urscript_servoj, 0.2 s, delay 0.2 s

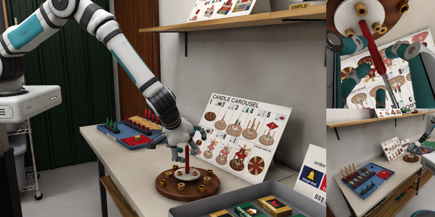R joints 14 52 89 58 46 -123, 700 1 140, 28 56 -78, 34 70 63, 105, tips 0 -43 146, 23 -7 147, 40 56 148, -40 56 148, -23 -7 146. Torso joints 816. Base. Camera 727 -988 506, -11 97 -22, 99 10 -2
servoj([0.2432, 0.9096, 1.5599, 1.0190, 0.8045, -2.1451])
rq_move(86)
set_thumb([0.000, -0.043, 0.146])
set_index([0.023, -0.007, 0.147])
set_middle([0.040, 0.056, 0.148])
set_ring([-0.040, 0.056, 0.148])
set_little([-0.023, -0.007, 0.146])
set_torso([0.816])
set_base([0.000, 0.000, 0.0000])

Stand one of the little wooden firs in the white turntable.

servoj([0.3151, 0.8940, 1.5898, 0.9959, 0.8344, -2.1940])
rq_move(63)
set_index([0.024, -0.007, 0.147])
set_middle([0.048, 0.065, 0.148])
set_ring([-0.048, 0.065, 0.148])
set_little([-0.024, -0.007, 0.147])
